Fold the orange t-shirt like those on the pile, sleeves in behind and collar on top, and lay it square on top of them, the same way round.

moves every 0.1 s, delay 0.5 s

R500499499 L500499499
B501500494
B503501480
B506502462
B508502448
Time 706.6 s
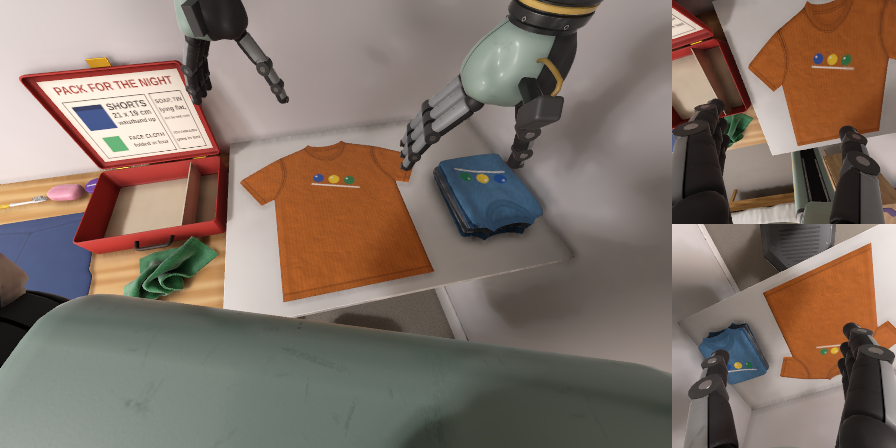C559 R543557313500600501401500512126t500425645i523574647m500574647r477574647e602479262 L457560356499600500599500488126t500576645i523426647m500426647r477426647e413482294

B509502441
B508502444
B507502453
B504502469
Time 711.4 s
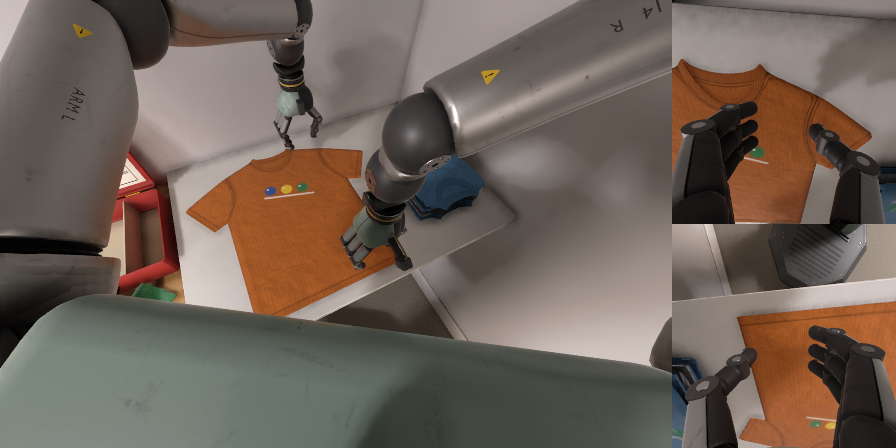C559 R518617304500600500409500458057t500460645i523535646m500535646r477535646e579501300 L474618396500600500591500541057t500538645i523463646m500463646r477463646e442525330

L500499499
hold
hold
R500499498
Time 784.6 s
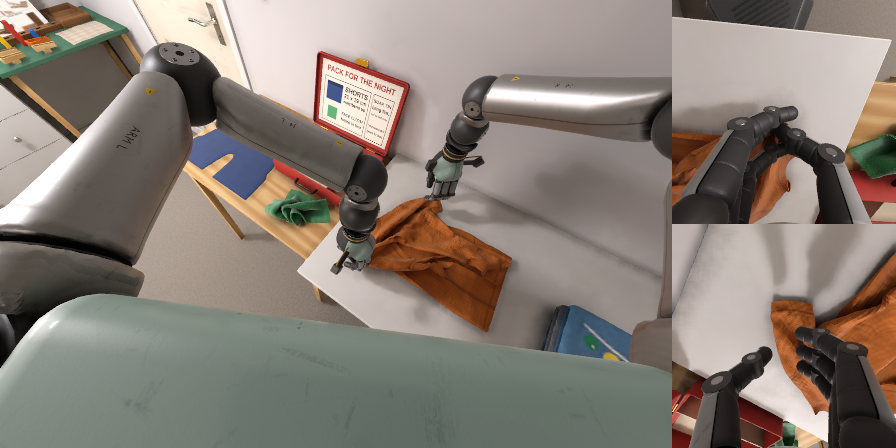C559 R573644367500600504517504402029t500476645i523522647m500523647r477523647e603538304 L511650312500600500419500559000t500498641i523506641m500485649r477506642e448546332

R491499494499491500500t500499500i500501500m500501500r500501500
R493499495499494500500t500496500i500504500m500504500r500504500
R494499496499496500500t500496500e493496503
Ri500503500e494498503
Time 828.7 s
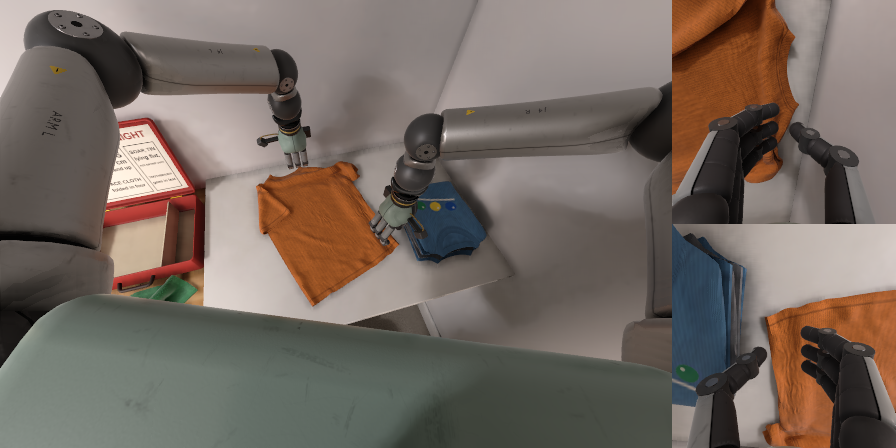C559 R538645332499600499412499453039t500471645i523528647m500527646r477527647e600541307 L469641398494597524478475594011t500515645i523486647m500486647r477486647e427539331

hold
hold
hold
hold
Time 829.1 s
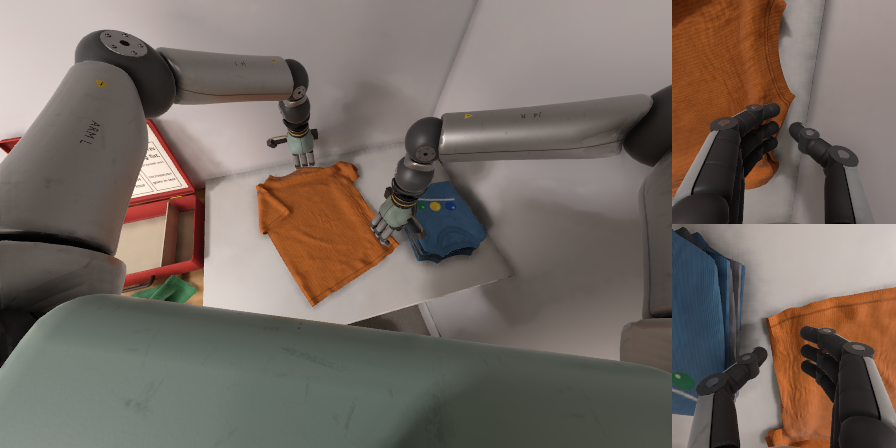C559 R538647333499600499411498454038t500471645i523527647m500527646r477527647e600543307 L472645402494597525479474594011t500515645i523487647m500487646r477487647e432543332

hold
R500500498 L501498499
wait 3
R500504500 L499505500500501500500
R500509500 L499510501
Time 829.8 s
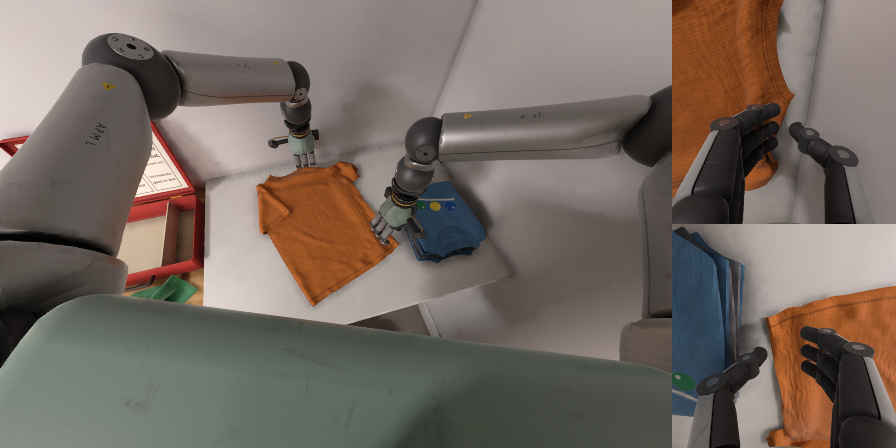C559 R538647332499600499411498454038t500471645i523527647m500527646r477527647e600543307 L473645402495597525479474594010t500515645i523487647m500487646r477487647e433543332

R500511499 L499512501500502500500
R499510499501500501500 L499511501
R499510499 L499511501500502500500
R500510499 L499511501
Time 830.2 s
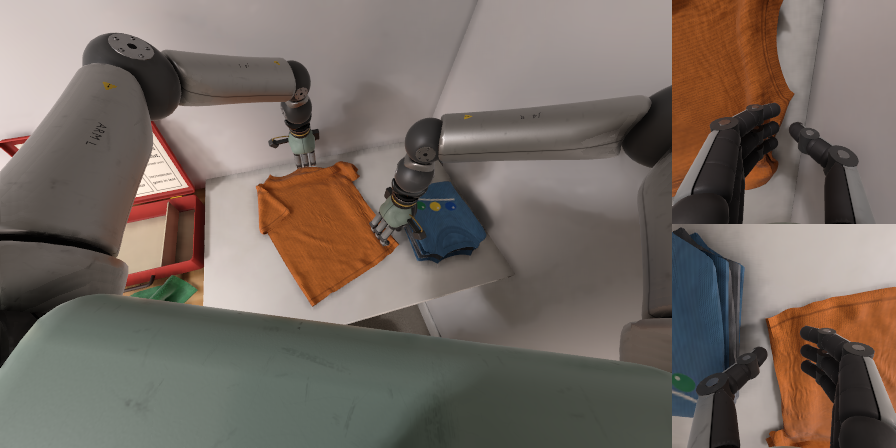C559 R538648333499600499411498454038t500471645i523527647m500527646r477527647e600543307 L473647403495597525480474595010t500515645i523487647m500487646r477487647e434544332

R499510499 L500511500500502500500
R499510500 L500510501
R500506500 L499506500
hold
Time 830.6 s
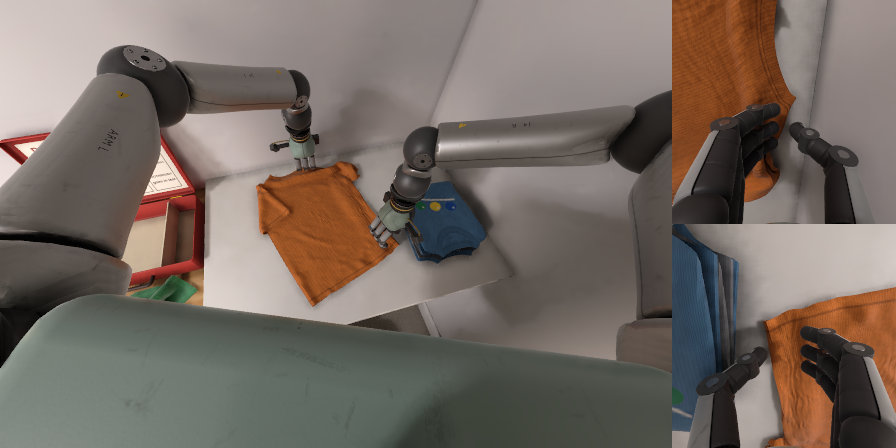C559 R538653333498600499411498454038t500471645i523527647m500527646r477527647e600547307 L472652404495597525482474595010t500515645i523487647m500487646r477487647e435548332

hold
hold
hold
hold
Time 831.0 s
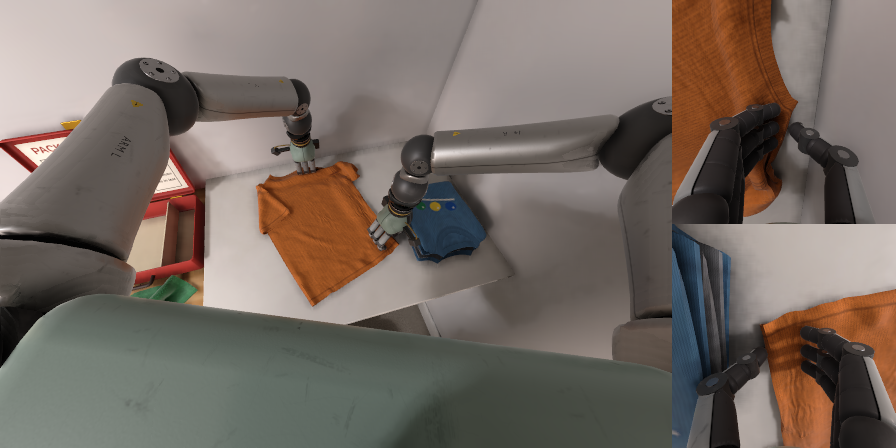C559 R538657333498600499411498454038t500471645i523527647m500527646r477527647e599549307 L472656404496597525484475595010t500515645i523487647m500487646r477487647e436551332

R500500499 L500500499
R500501499 L500501499
R500502499 L500501499
R500502499 L500501500
R500502499 L499502500
L500502499
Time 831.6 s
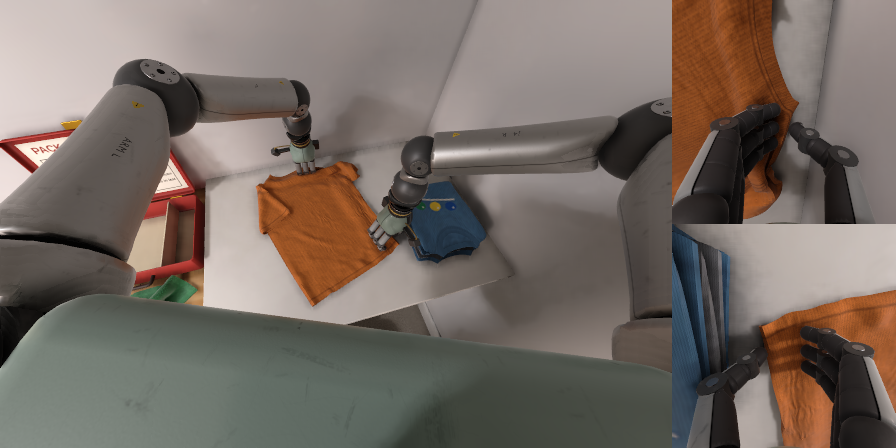C559 R538657333498600500411498454038t500471645i523527647m500527646r477527647e599549307 L472656405496597525484475595010t500515645i523487647m500487646r477487647e436551332

L500502499
hold
L500502499
hold
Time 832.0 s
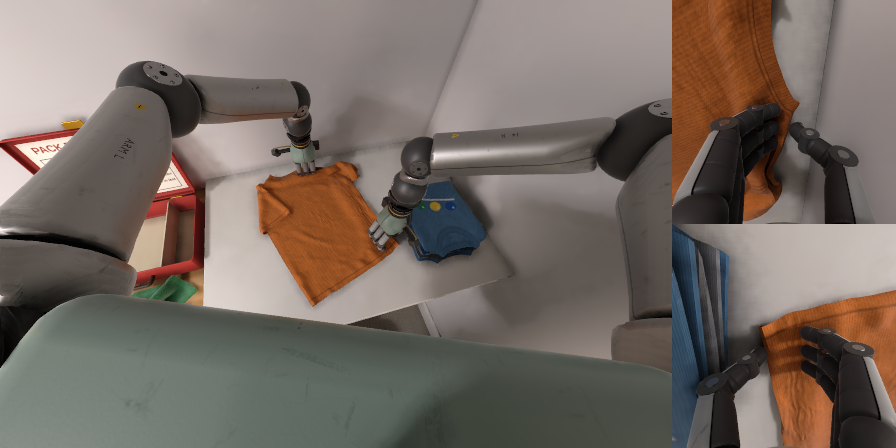C559 R538657333498600499411498454038t500471645i523527647m500527646r477527647e599550308 L472657405496597525484475595010t500515645i523487647m500487646r477487647e437552332

hold
R500502499 Li500498501
Rr500499500
Rm500500501 Lm500499501
Lr500499500
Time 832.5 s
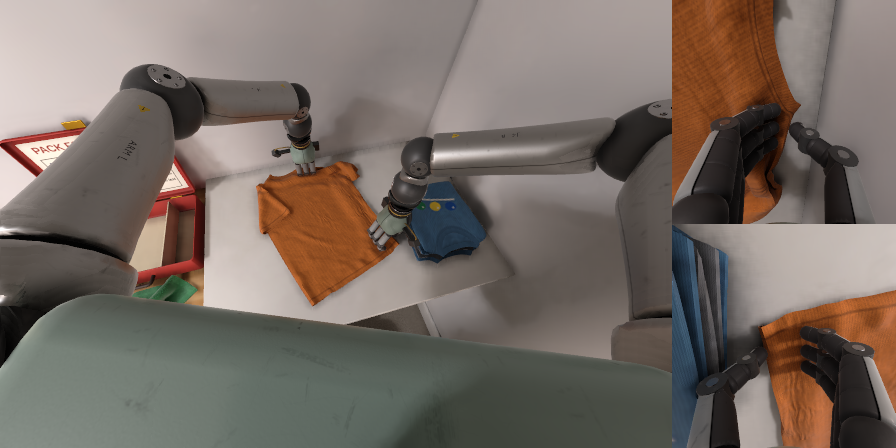C559 R538658333497600499411497454038t500471645i523527646m500527646r477527646e599550308 L472658405496597525484475595010t500515645i523488646m500487646r477487647e437552333

Rm500500501
Rt500502499i500498500m500498500r500499500 Li500497501
Rt500503499i500499500 Lm500498500
Rt500507498i500497499m500497499r500497499 L500502500
R501501499t500500501i500500501m500499500r500501500
Rt500504500i500498500m500497500r500498500 Li500497501
Rt500507498i500496499m500495499r500496499
R500502499t500512496i500493498m500492498r500493499 Lm500499501
Rt500514495i500491498m500491498r500491498
Rt500510497
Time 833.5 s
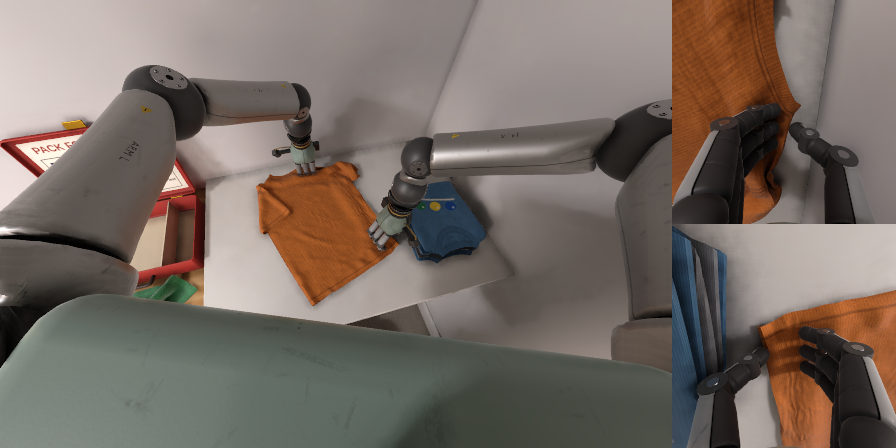C559 R537658333497600499411497454033t500474645i523525646m500525646r477525646e599550308 L472658406496597525484475595011t500515645i523487646m500487646r477487646e438553333

Rt500505499i500496500m500496500r500496500
Rt500499502i500499501r500499501 Li500497502
R501501499t500496502m500500501
Rt500496502
Rt500496502i500501501r500501501
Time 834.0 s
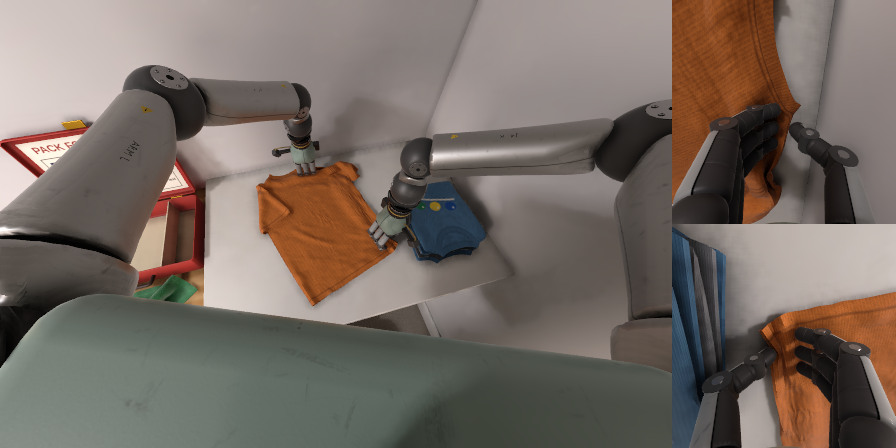C559 R537658333497600499411497454014t500486641i523518644m500518645r477518645e599550308 L472658406496597525484475595011t500515645i523487646m500487646r477487646e438552333

R501502500t500497502m500501501
Rt500497501
Rt500497501i500502501m500501501r500501501
R501501499t500500501r500502501 Li500496501
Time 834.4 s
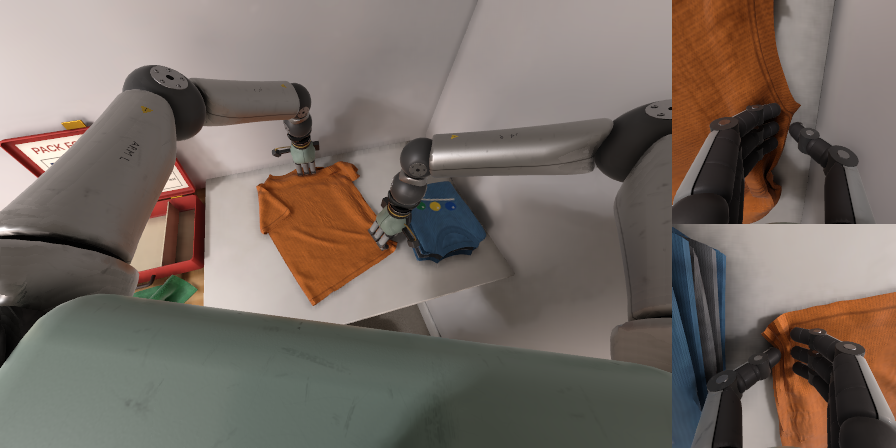C559 R537658333497600500411497454013t500485642i523516645m500516645r477516645e599550308 L472658406496597525484475595011t500515645i523487647m500487647r477487646e438552333

Rt500504499i500500501m500499500r500500501
Rt500507498i500498500m500498500r500498500
R500502499t500509497i500496499m500496499r500496499 L500502498
Rt500513495i500494498m500493498r500493498
Rt500513495i500493498m500492498r500492498 Li500496502
Rt500514494i500492498m500491498r500492498
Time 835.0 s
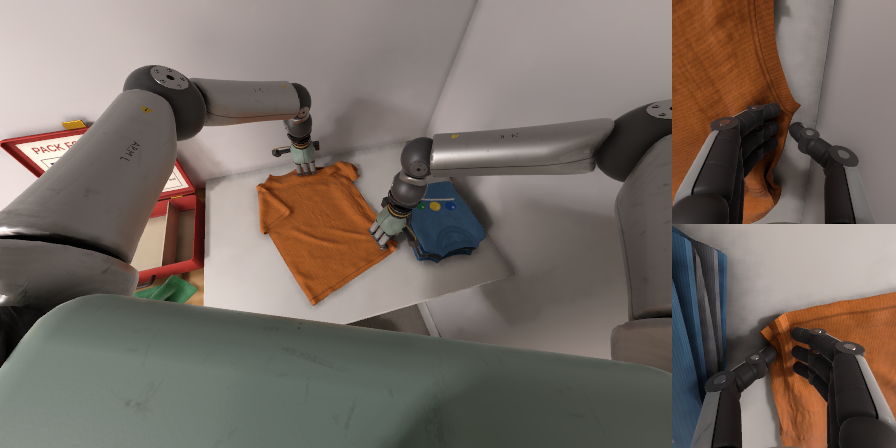C559 R537658333497600500411497454016t500483644i523517646m500516646r477517646e599550308 L472658406495597525484475595011t500515645i523487646m500487647r477487646e438553333

Rt500511495i500493498m500492498r500493498 Lm500498501
Rt500511494i500493498m500490497r500494498
Ri500495499m500489497r500495499
R501502499t500510495i500496499
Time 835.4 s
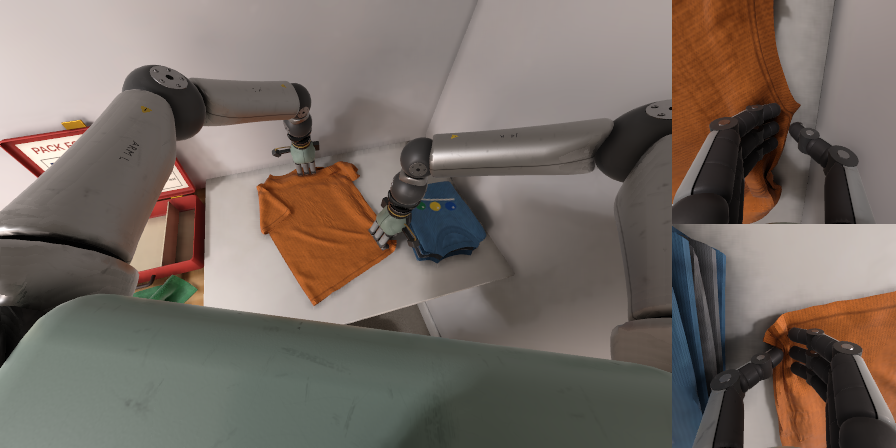C559 R537658333497600499411497454000t500494640i523511644m500512645r477511644e599550308 L472658406496597525484474595010t500515645i523487646m500487647r477487646e438552333

Rt500510495m500488496r500496499
Ri500498500
R501501499i500498500m500488496r500496499
Rt500508497i500498500
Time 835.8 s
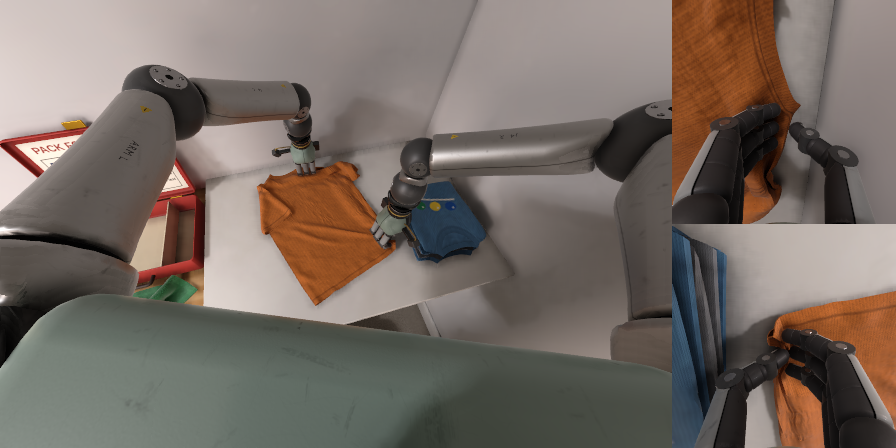C559 R537658333497600500411498454000t500497639i523505643m500513645r477506643e599550308 L472658406496597525484474595011t500515645i523487647m500487647r477487646e438552333

Rm500487496
Rt500508496i500498499r500496498
R500502499t500509495i500497499m500486495
Rr500495498
Lm500498500
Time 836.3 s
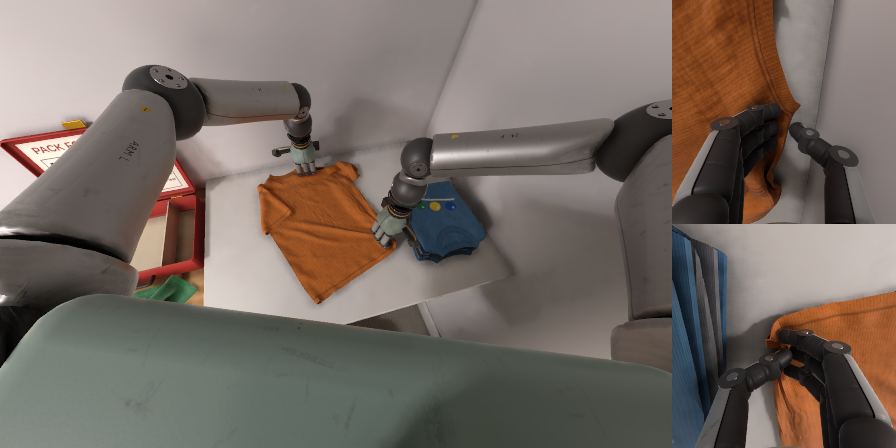C559 R538658333497600500411497454000t500501639i523502643m500512646r477504643e599550308 L472658406496597525484474595011t500515645i523487647m500487647r477487646e438552333

hold
Rm500486495
hold
Rt500510495 Li500495502m500499501
R500499499
R501499498i500499500
R502497496500500499500i500498500m500485494
R502494494t500510494r500496499
R501491493500500499500m500484494 Lr500501500
R501490491500500498500
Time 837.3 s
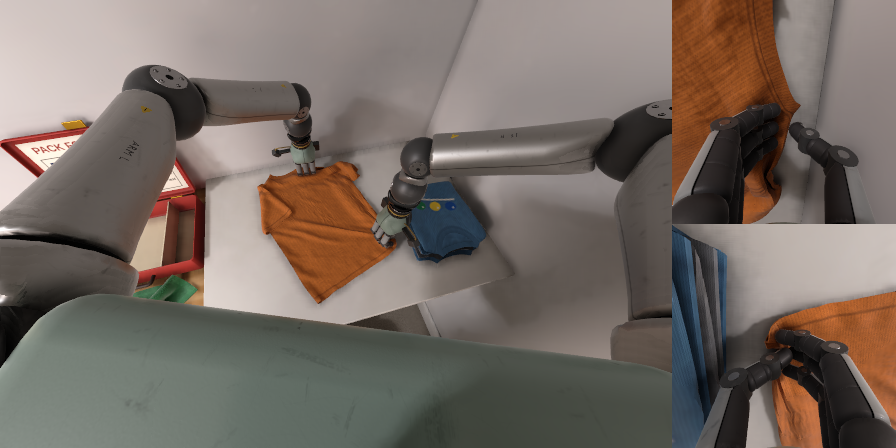C559 R537658333497600500411498454000t500501639i523500642m500512647r477503643e599550308 L472658406496597525484474595011t500515645i523487647m500486646r477487646e438552333

R501492489i500499500
R500495489t500510494r500497499 Lr500499500
R500497488i500499500m500484493 Lr500499500
R500498487t500511494
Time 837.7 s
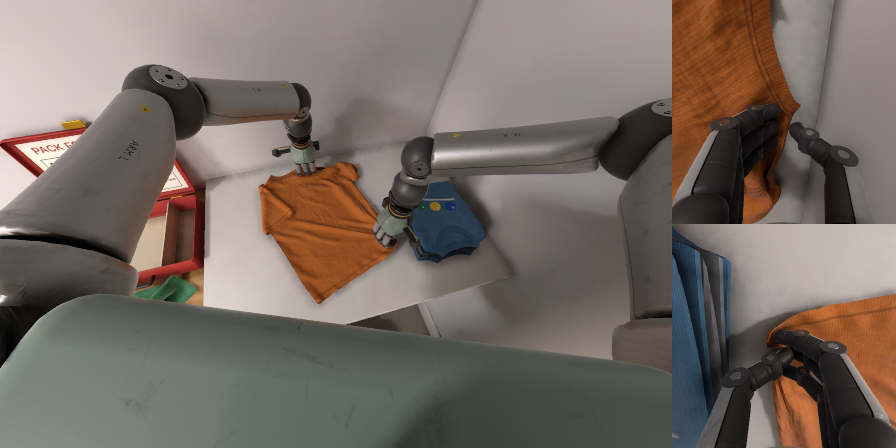C559 R538656332498600500411498454000t500502639i523499642m500512647r477501643e600549307 L472658406495597525484474595011t500515645i523487647m500487647r477487646e438552333

R500499486m500483493 Lm500499500
R499499485500501500500i500499500
R499498484r500497499
R499499483m500482493
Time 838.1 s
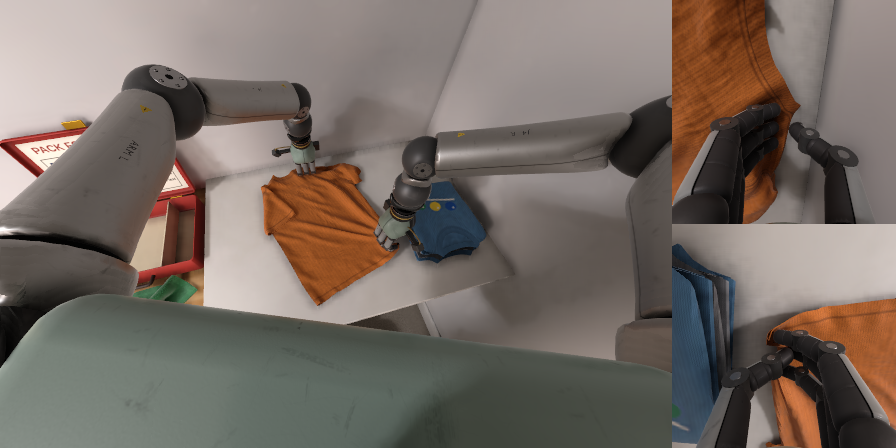C559 R538653327500600499411500454000t500502640i523498642m500512648r477500643e601547307 L472658406495597525484474595011t500515645i523487647m500487647r477487646e438552333

R499499484t500511493i500499500r500496498
R500499486
R500499489500501499500 Lr500501500
R500500491t500512493
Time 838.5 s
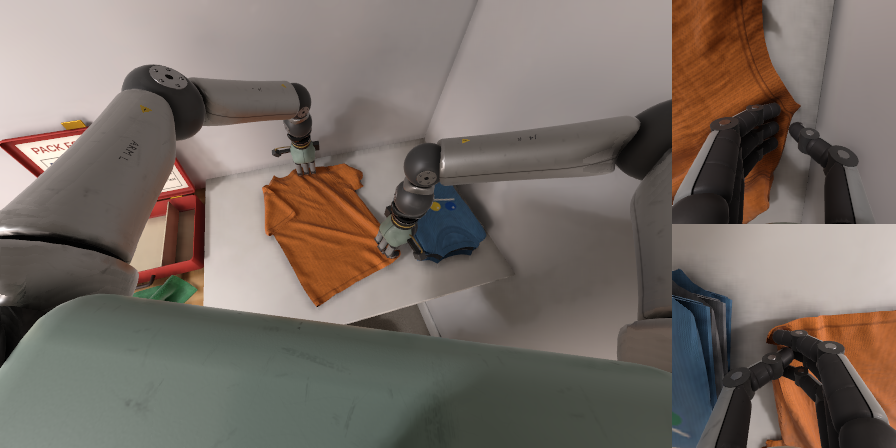C559 R538652320500600500411500455000t500502640i523497642m500512648r477500643e603548306 L472658406495597525484474595011t500515645i523487647m500486646r477487646e438552333

R500500494 L499503499
hold
R501500498i500499500 Lm500501500
Rm500481492r500495498 Li500495501
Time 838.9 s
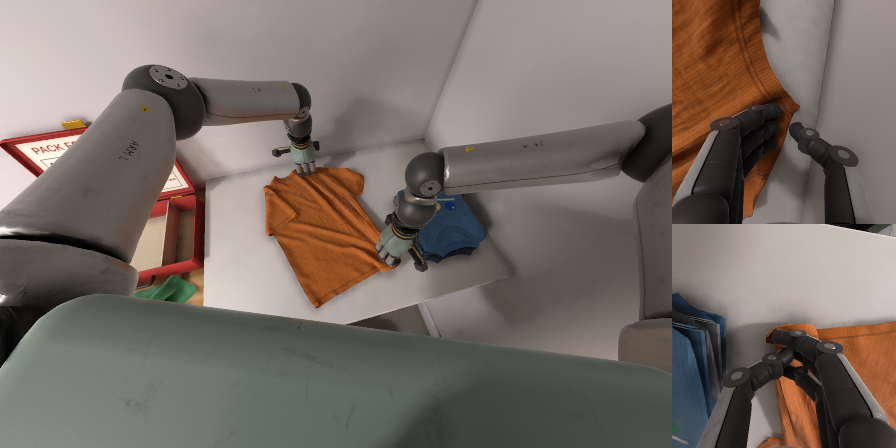C559 R538652315500600500411500455000t500502640i523496642m500512648r477500643e603548306 L472658406496597525484475595011t500515645i523487647m500486647r477486646e438552333

hold
hold
Li500495502m500501501
Rt500512492 L499501498
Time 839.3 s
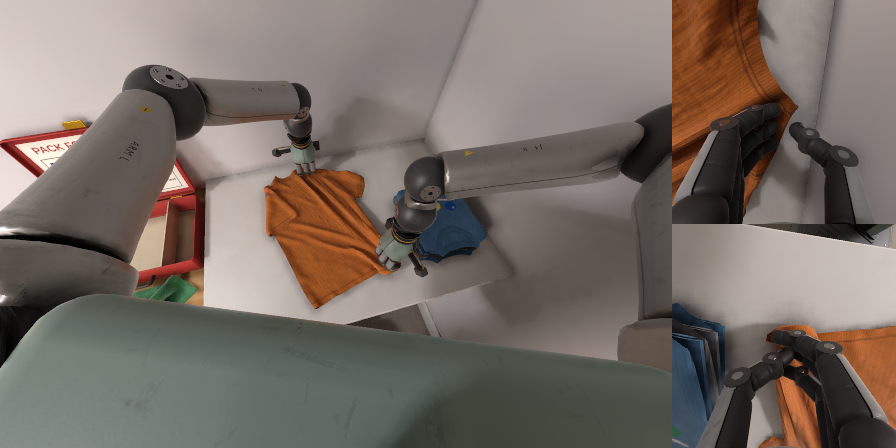C559 R538652313500600500410500456000t500502640i523495642m500512648r477500644e603549306 L472658406496597525484475595011t500515645i523486646m500486646r477487646e438552333

R500500501 L499497498
R500500503e499497501 L499492498500499500500m500501500
R500500505 L499486498500497500500i500498501
R500500505500500501500 L499480495499496499500t500501500i500501499m500499499r500498500
R500500503 L499475489498493499500i500503499
L499474483497490499500m500498500
L499475478496488498500t500502500i500501499m500497500r500498500
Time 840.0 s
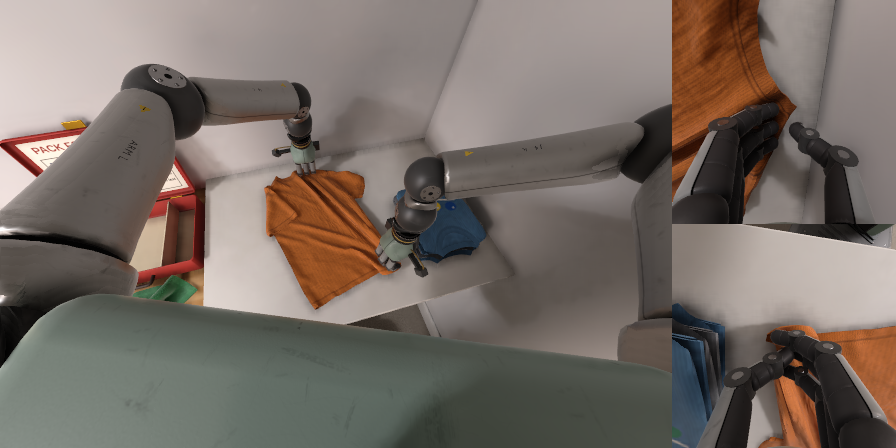C559 R538653314501600499410500456000t500502640i523495642m500512648r477498643e603548305 L472656405495597525484475595011t500515645i523482648m500487647r477487646e437551332

L497478474495487499500m500498500
L498482471495488499500t500503500i500498500m500497500r500497500
L498485471496488498500t500502500i500499500m500499500r500499500
L498489472497487498500t500503500i500497500m500498500r500497500
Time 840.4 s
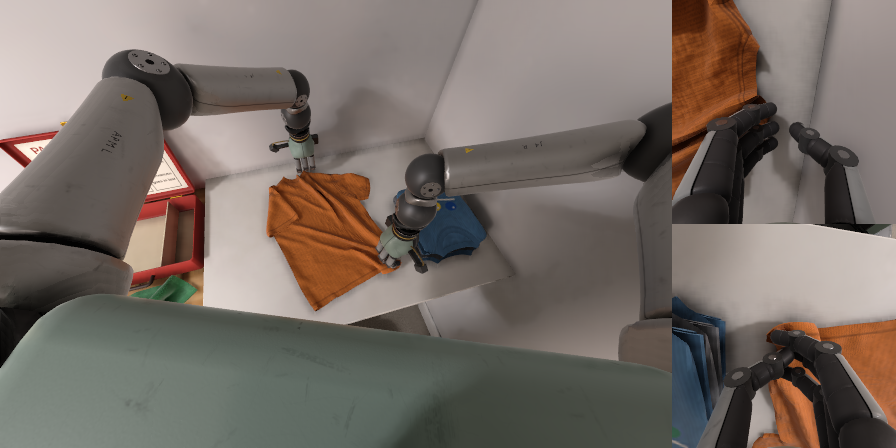C559 R538653315500600499410499456000t500503640i523495642m500512648r477496642e603548305 L472647401495597522473478594012t500516645i523484647m500486647r477486646e433545332

L498493474497487499500t500501500i500498500r500499500
L499495475498488499500t500502500i500498500m500498500r500498500e492497498
L499495475499488498500e491492497
L500495475499487498500t500502500i500498500m500498500r500498500e493491497
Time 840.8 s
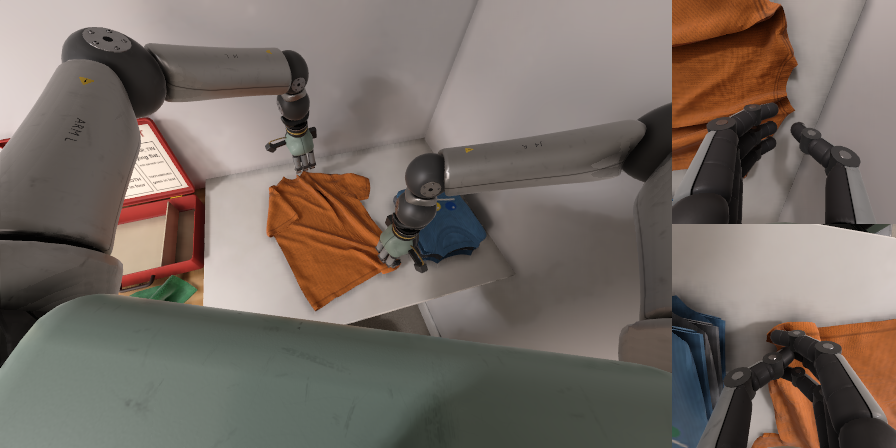C559 R538653316500600499410499456000t500503640i523495642m500512648r477496642e603548305 L471639389494599515455484588017t500518645i523484647m500483647r477483646e426540331

L499496474498487498500i500499500e494491497
L499496474498487498500t500502500i500498500m500498500r500498500e493493497
L499496475498487498500e492498497
L500497476498488498500e493496497
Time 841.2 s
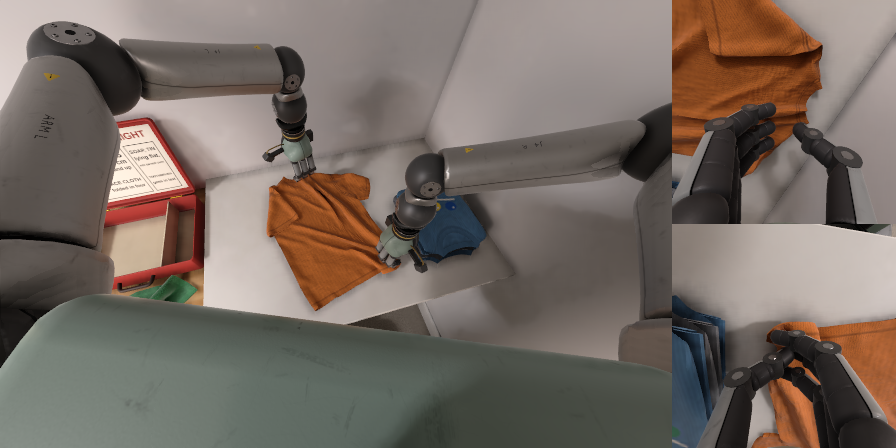C559 R538653316500600499410499456000t500503640i523495642m500512648r477496642e603548305 L471637379493599511441487580020t500520645i523482647m500482647r477482647e420538329

L500497476499488498500t500501500i500499500m500499500r500499500e495493497
L500497475499487499500t500501500i500499500m500499500r500499500e494495497
L500497475498487499500i500499500m500499500r500499500e492499497
L500497475498487498500t500502500i500498500m500498500r500498500
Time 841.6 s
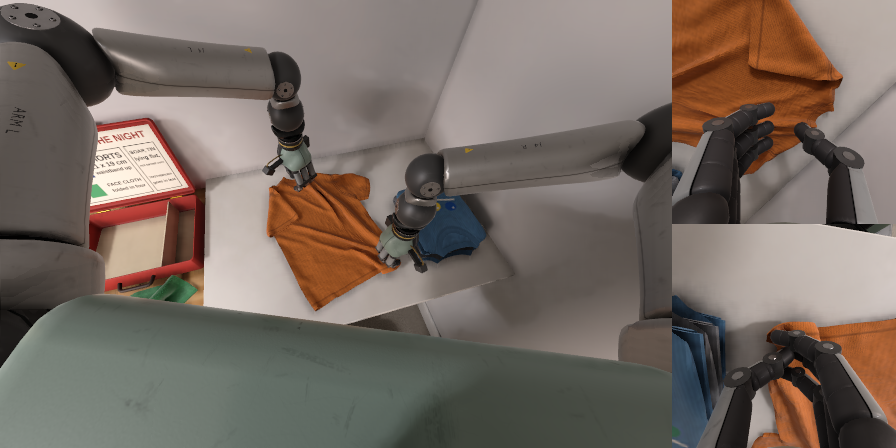C559 R538653316500600499410499456000t500503640i523495642m500512648r477496642e603548305 L470636369494600508426490566024t500522645i523480647m500480647r477480647e415535327

L500497476499487498500t500501500i500499500m500499500r500499500
L500498476499488498500t500502500i500498500m500498500r500498500
L501498475498488498500i500499500m500499500r500499500e494498497
L501499475498487499500i500498500m500498500r500499500e496498498
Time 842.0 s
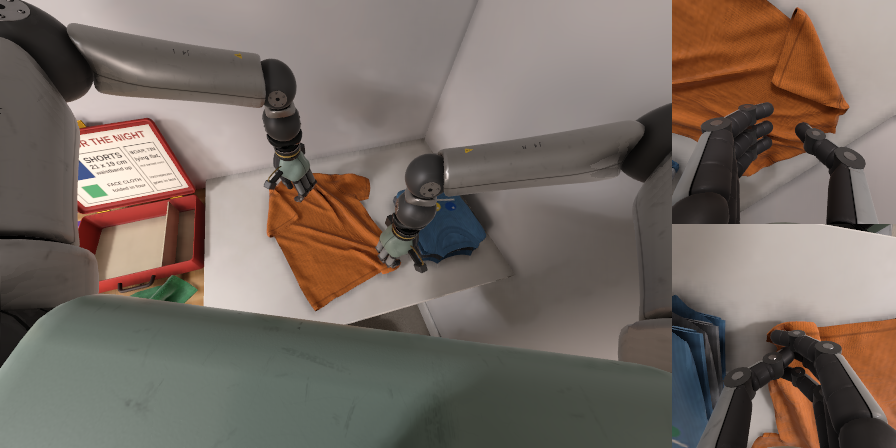C559 R538653316500600499410499456000t500503640i523495642m500512648r477496642e603548305 L470635358495600506414493551026t500523645i523479647m500479647r477479647e412533326

L501499476499487499500i500499500m500499500e495500498
L501499479499489498500t500501500i500499500m500499500r500499500
L501499483499492498500
L500500487499494499500
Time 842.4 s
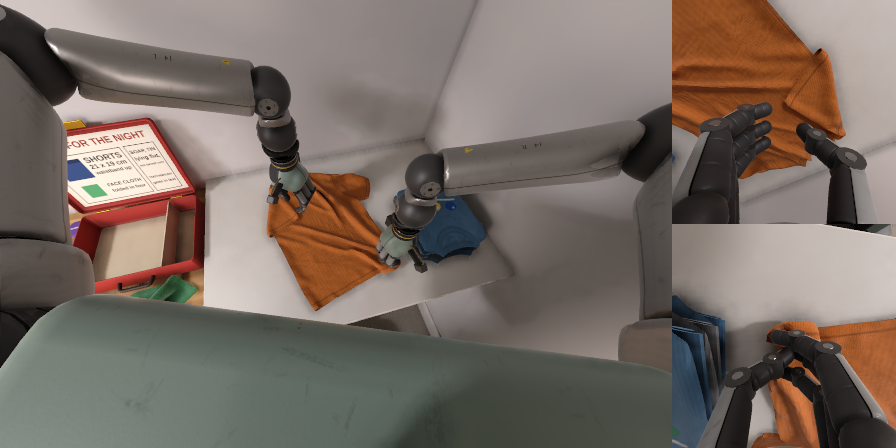C559 R538653316500600499410499456000t500503640i523495642m500512648r477496642e603548305 L470634346498600503405497531029t500524645i523477647m500477647r477477647e408533324

L500500491499496500500
L500499495499498500500
hold
hold
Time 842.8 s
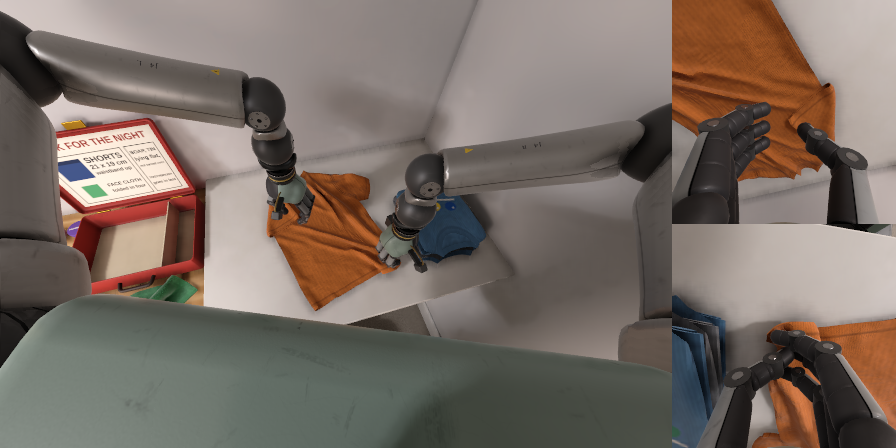C559 R538653316500600499410499456000t500503640i523495642m500512648r477496642e603548306 L471634338500600502401499516031t500525645i523476647m500476647r477476647e405533323

hold
hold
hold
L501500499
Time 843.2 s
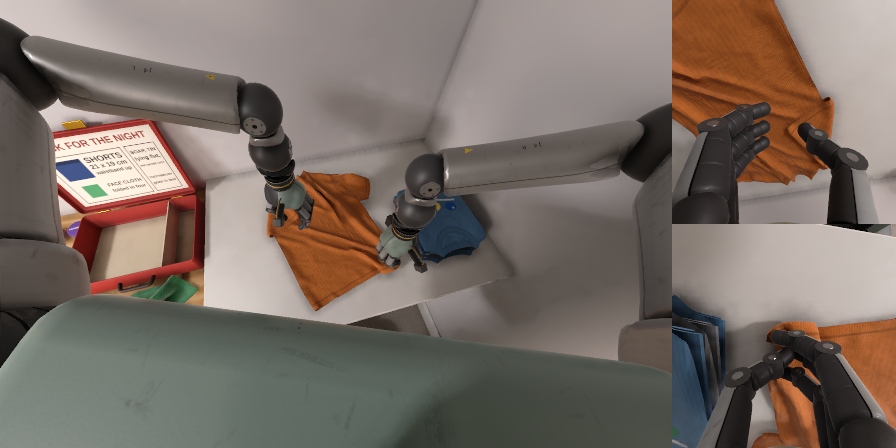C559 R538653316500600499410499456000t500503640i523495642m500512648r477496642e603548306 L471634335500600500401500510031t500525645i523476647m500476647r477476647e404534323

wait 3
L501499500
R501499499 L502499501 B499500502
R503499499501501500500 L503499501501501500500 B499499504
R504499498 L504499501 B498498507
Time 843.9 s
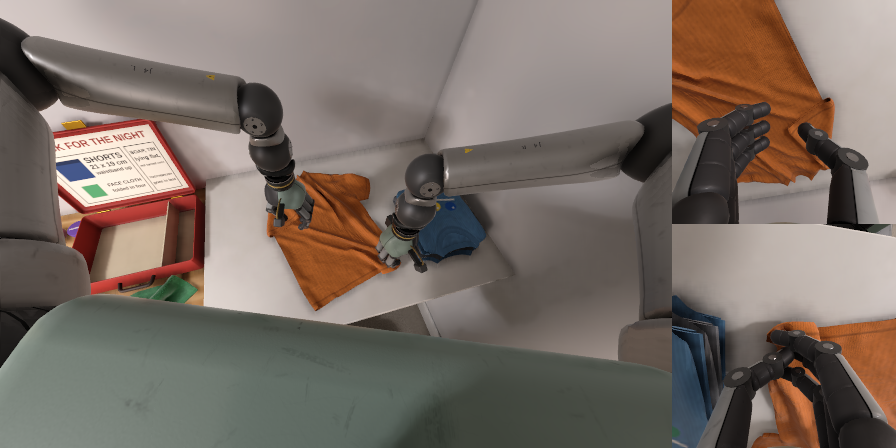C559 R538653316500600499410499456000t500503640i523495642m500512648r477495642e603548306 L471634335500600500401500511031t500525645i523476647m500476647r477476647e404534323

R505500498500502500500 L506499503500502500500 B498498509
R506500499500502500500 L508499504 B497498511
R506499499500503500500 L509499505500503500500 B497498513
R507499498500503500500 L510500506500504500500 B496497515
R508499498500503500500 L511499506500503500500 B496497516
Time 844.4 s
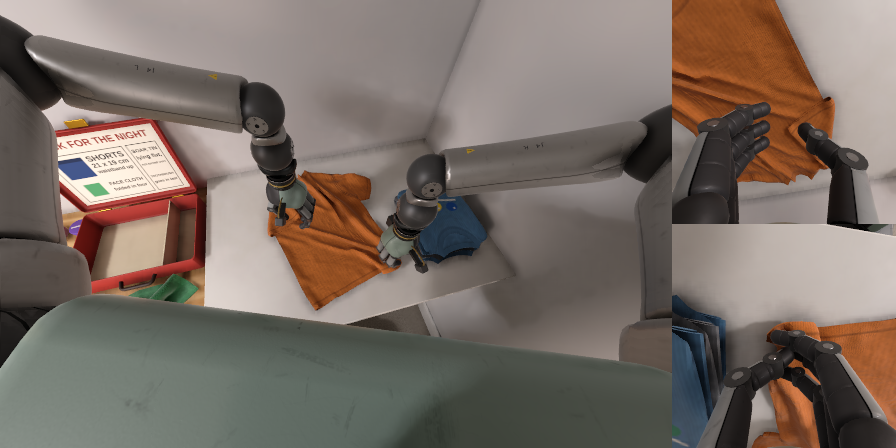C559 R539653316500600500410500457000t500503640i523495642m500512648r477495642e604548305 L472634336500600501401500512031t500525645i523476647m500476647r477476647e406534323

R509500498500504500500 L513499505500503500500 B496497517
R510500498500504500500 L513499506500504500500 B495496519
R511499498500504499500 L514500508500504500500 B495496521
R511499497500504499500 L515499507501504500500 B495496522
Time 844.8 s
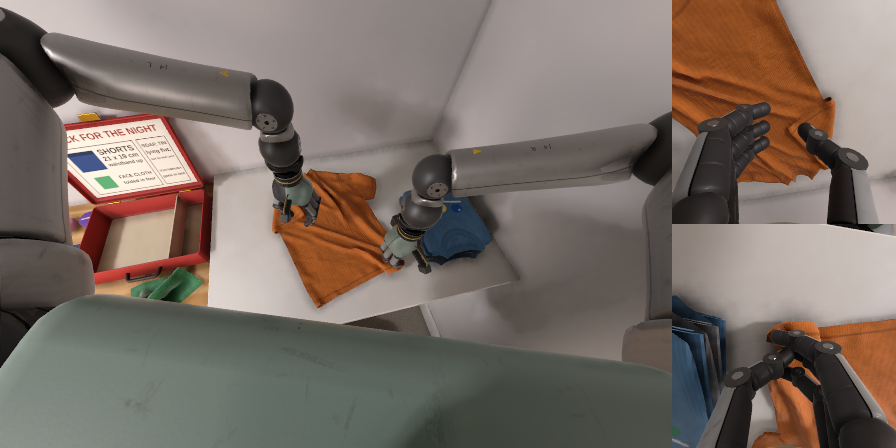C559 R542653315500600500408500461000t500503640i523495642m500512648r477495642e607548303 L477634339500600500401500517031t500525645i523476647m500476647r477476647e410534326

R511499497500505500500 L515499507501505500500 B494496522
R511499498500505500500 L516500507500505500500 B494495523
R512499497500505500500 L517499507500505500500e518497504 B494495523
R512500497500504500500 L517499507500505500500 B494495524
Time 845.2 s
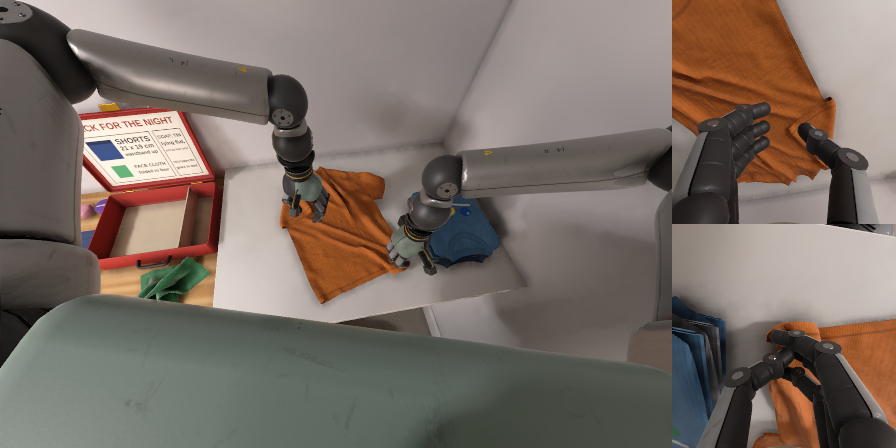C559 R546653315500600500406500466000t500503640i523495642m500512648r477495642e610548301 L482634342500600500402500521031t500525645i523476647m500476647r477476647e415534327

R511500496500504500500 L517499507500504500500 B494496523
R510499496500505500500 L517499506500504499500 B494496523
R510499496500505500500e507498493 L515500506501505499500 B495496522
R510499496501504500500e507497493 L515500505501505500500 B495495522
